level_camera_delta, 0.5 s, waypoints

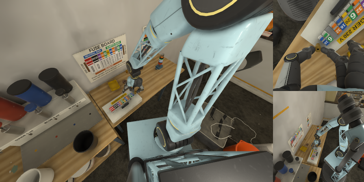R -12 654 436, 0 100 0, -98 0 20, 17, tips 0 -23 175, 30 99 174, 0 18 177, -30 99 175. Camera 757, 0 83 55, 100 0 0

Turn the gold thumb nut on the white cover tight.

R500500500500600500485t500509497i500495502m500487495r500497501
